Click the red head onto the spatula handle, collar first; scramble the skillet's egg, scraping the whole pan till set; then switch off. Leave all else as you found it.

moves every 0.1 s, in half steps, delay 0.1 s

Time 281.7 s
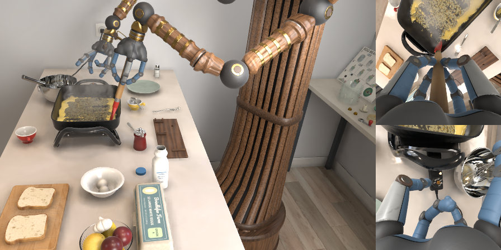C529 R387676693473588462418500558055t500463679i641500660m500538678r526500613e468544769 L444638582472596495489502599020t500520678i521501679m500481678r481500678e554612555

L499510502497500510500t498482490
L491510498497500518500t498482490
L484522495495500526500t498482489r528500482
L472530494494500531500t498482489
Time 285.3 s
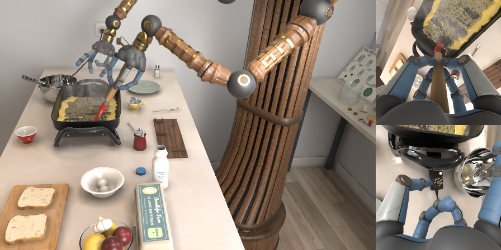C529 R388676693473588462418500558055t500463679i641500660m500538678r526500613e468544769 L438641582454589492490504599020t500520678i520501679m500481678r481500678e562622555

L515462549509498459500t498482489
L506488542508500463500t498482490
L505510524503500480500t498482490e463464525
L506520505500500497500t498482490
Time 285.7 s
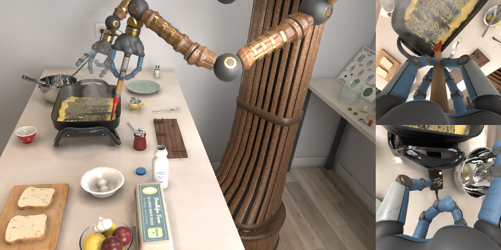C529 R387676693473588462418500558055t500463679i641500660m500538678r526500613e468544769 L441637592479598497491502600020t500520678i520501679m500481678r481500678e548608561

L511516499499500512500t498482489r528500482
L508512499497500523500t498482489
L495520496494500531500t498482490
L478528496493500535500t498482490r527500483
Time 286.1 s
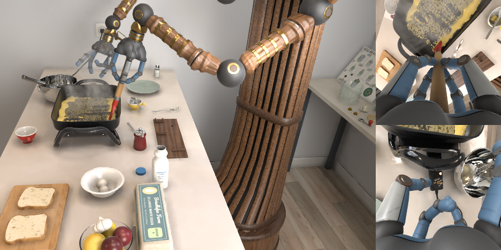C529 R388676693473588462418500558055t500463679i641500660m500538678r526500613e468543769 L441641592469595495490502599020t500520678i520501679m500481678r481500678e552613560

L461534495494500534500t498482490
L449528491494500531500t498482489r528500482
L440512489495500526500t498482489i471500482e499502504
L429494494497500520500t498482490
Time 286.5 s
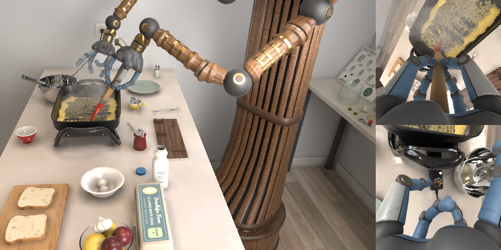C529 R387676693473588462418500558055t500463679i641500660m500538678r526500613e468544769 L430647590448585490489505599020t500520678i520501679m500481678r481500678e559623560

L417478507497500518500t498482490r527500483
L415482525496500515500t498482489
L422500533497500513500t498482489r528500482
L442522529500502510500t498482489e465478539
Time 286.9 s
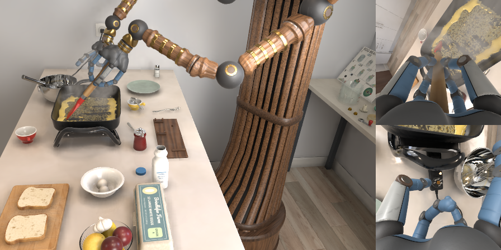C529 R387676693473588462418500558055t500463679i641500660m500538678r526500613e468544769 L411645593439578488489506599020t500520678i521501679m500481678r481500678e552617565

L473536515t498482489e486494522
L502532501t498482490
L523514500500500500500t498482490r527501483
L541496506500500497500t498482489
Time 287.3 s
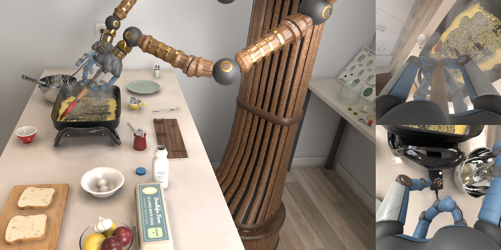C529 R387676693473588462418500558055t500463679i641500660m500538678r526500613e468543769 L406652595437577489489505599020t500520678i521501679m500481678r481500678e549616570

L561488512502500494500t498482489r528500482
L578484517503500490500t498482489
L585480517503500487500t498482489e518512483
L581474517503500482500t498482490e505496484
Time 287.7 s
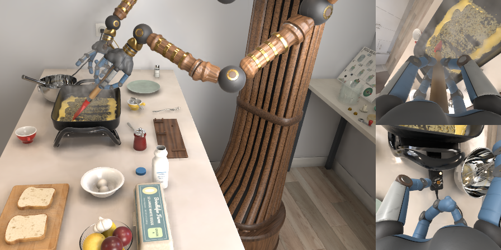C529 R387676693473588462418500558055t500463679i641500660m500538678r526500613e468544769 L420650598441580490490505599020t500520678i521501679m500481678r481500678e554622566

L570458511503500477500t498482490r527501483
L558442517505500471500t498482490
L544432534507500465500t498482489m500527482
L531438549506500462500t498482489r528500482
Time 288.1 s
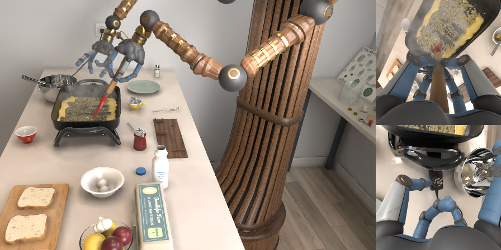C529 R388676693473588462418500558055t500463679i641500660m500538678r526500613e468544769 L435641602455589493490503599020t500520678i521501679m500481678r481500678e554620563

L513464553508500460500t498482489
L501486541506500466500t498482490
L501494521503500482500t498482490
L505494504501498496500t498482490
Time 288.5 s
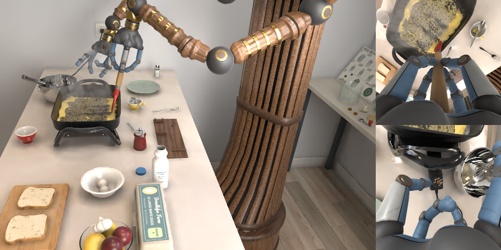C529 R387676693473588462418500558055t500463679i641500660m500538678r526500613e468544769 L437635611479598496491502600020t500520678i521501679m501481678r481500678e542606572

Lt498482489
L506496499t498482489
Lt498482489
Lt498482490
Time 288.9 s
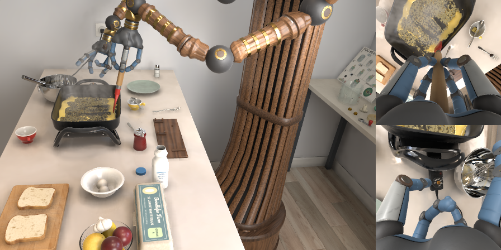C529 R388676693473588462418500558055t500463679i641500660m500538678r526500613e468543769 L438635611480598497490501600020t500520678i521501679m501481678r481500678e541605573

L502498504t498482490
Lt498482490
Lt498482489i471499482
Lt498482489
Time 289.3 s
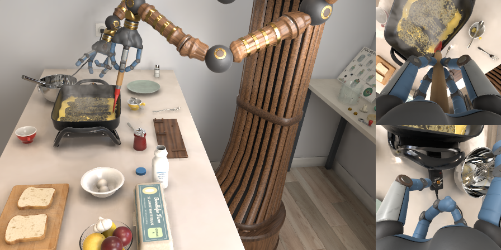C529 R387676693473588462418500558055t500463679i641500660m500538678r526500613e468544769 L437635612480598497490502600020t500521678i521501679m501481678r481500678e540605574

Lt498482489
Lt498482490
L504498501t498482490
Lt498482490
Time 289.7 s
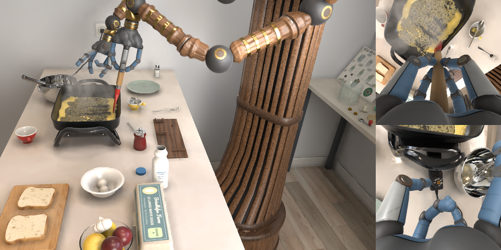C529 R387676693473588462418500558055t500463679i641500660m500538678r526500613e468543769 L438635612480598497490501600020t500520678i521501679m500481678r481500678e541605574

L504506501t498482489m499527483
L504518498501500498500t498482489
L507524498500500503500t498482489r527500483e505508496
L510516500497500513500t498482489
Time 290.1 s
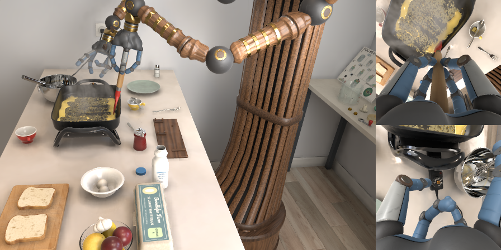C529 R387676693473588462418500558055t500463679i641500660m500538678r526500613e468544769 L438638612481598497490501600020t500520678i521501679m500481678r481500678e541606574

L506512499496500525500t498482490m500527483
L491520498494500534500t498482489
L474530495493500535500t498482489
L459534491493500532500t498482489r528500482
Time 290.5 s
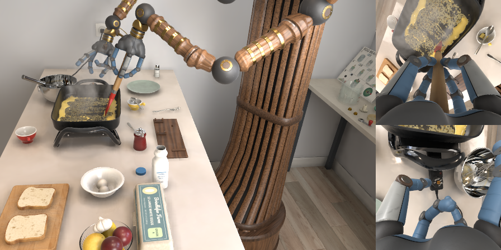C529 R388676693473588462418500558055t500463679i641500660m500538678r526500613e468544769 L435643611462592494490503599020t500520678i521501679m500481678r481500678e548614570

L447526490494502528500t498482490
L439510488496502525500t498482490e495498504
L428492495497500520500t498482490r527500483
L416478511497500518500t498482489
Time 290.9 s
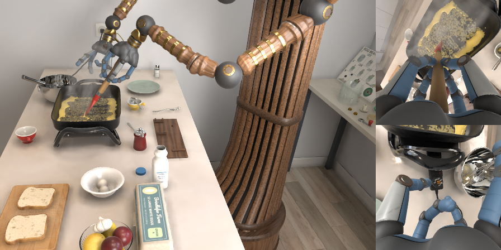C529 R387676693473588462418500558055t500463679i641500660m500538678r526500613e468544769 L422647609445583490490505599020t500520678i521501679m500481678r481500678e551619570

L415486525497500513500t498482489
L424506533499500512500t498482489r528500482
L449524527500500510500t498482489e471476541
L480536513t498482489r527500483
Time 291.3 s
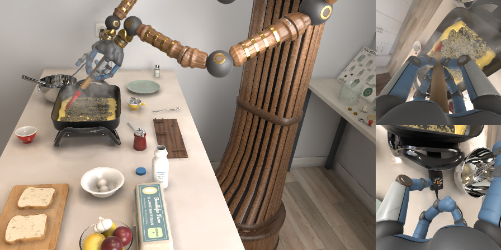C529 R387676693473588462418500558055t500463679i641500660m500538678r526500613e468544769 L403647615438578489489505599020t500520678i521501679m500481678r481500678e542612579

L507526500500500503500t498482489
L526510502500500500500t498482490
L545494507501500496500t498482489r528500482
L566488513500500493500t498482489
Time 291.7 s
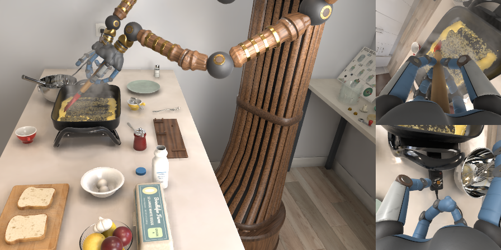C529 R387676693473588462418500558055t500463679i641500660m500538678r526500613e468543769 L405652616438577489489505599020t500520678i520501679m500481678r481500678e543613580

L579484515503500490500t498482489
L587482519504500485500t498482490e514514485
L579470515503500480500t498482490e499492489
L567456511504500475500t498482489i471500481e482472497
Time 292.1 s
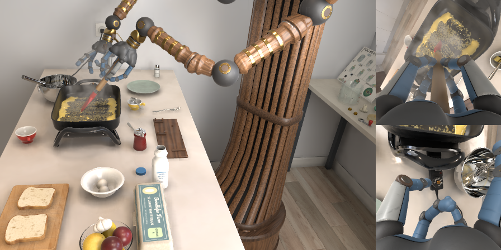C529 R388676693473588462418500558055t500463679i641500660m500538678r526500613e468544769 L422649619444582491490504599020t500520678i520501679m500481678r481500678e549620575

L555440520506500469500t498482489
L544430539507500465500t498482489r527500483
L526440548506500462500t498482489
L509468550506500459500t498482489
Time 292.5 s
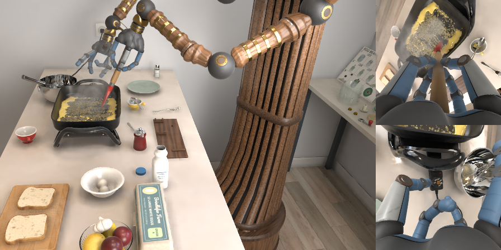C529 R387676693473588462418500558055t500463679i641500660m500538678r526500613e468544769 L433637625464593495490502600020t500520678i521501679m500481678r481500678e544612577

L501498538504500468500t498482489r528500482
L501518518t498482489
L506522502500500503500t498482489
L512514497498500516500t498482489
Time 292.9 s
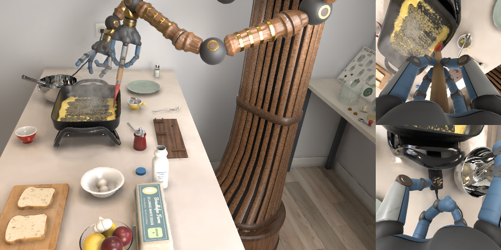C529 R387677693473588461418501558055t500463679i641500660m500538678r526500613e468543769 L434639632481598497491502600020t500520678i521501679m500481678r481500678e535602587

L507512498496500525500t498482489
L492520497496500532500t498482490e527542478
L475530496493500535500t498482489e526538482
L459534494493500535500t498482489e522534491
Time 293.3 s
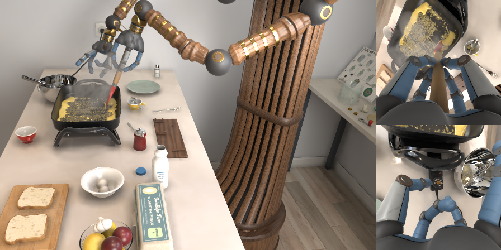C529 R388676693473588462418500558055t500463679i641500660m500538678r526500613e468543768 L432643630462592494490503599020t500520678i521501679m500481678r481500678e541611582

L446526491495500529500t498482489e509518502
L439510488496500522500t498482489e495496509
L428492495495500519500t498482489e479474521
L416478511497500518500t498482489r527500483
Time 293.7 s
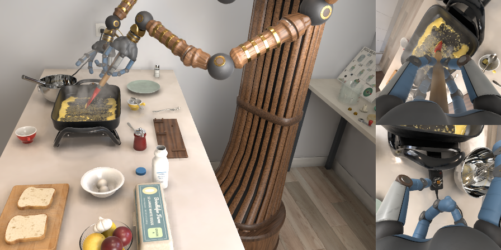C529 R387676693473588462418500558055t500463679i641500660m500538678r526500613e468544769 L418647629445583490489505599020t500520678i520501679m500481678r481500678e544615581

L415484525499500514500t498482489
L426504534499502512500t498482489
L449514527498502509500t498482489r528500482
L481504511500500507500t498482489
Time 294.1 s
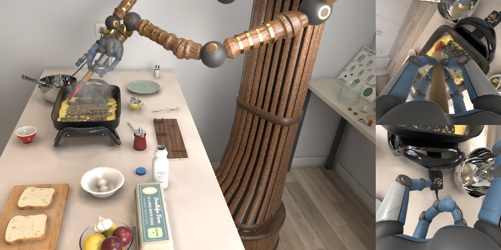C529 R387676693473588462418500558055t500463679i641500660m500538678r526500613e468543769 L400647634438578489489506599020t500520678i520501679m500481678r481500678e536606592

Lt498482489r527500483
L507496498t498482489
Lt498482490
Lt498482489
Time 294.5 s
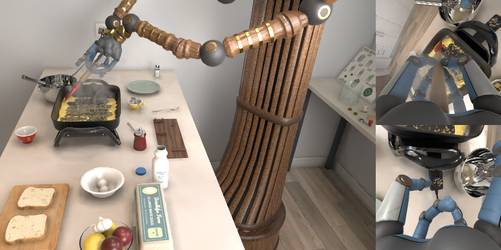C529 R388676693473588462418500558055t500463679i641500660m500538678r526500613e468543768 L398647634437577489489505599020t500520678i520501679m500481678r481500678e536606594

Lt498482489
Lt498482489
L503504500t498482489
L504522498502500501500t498482489
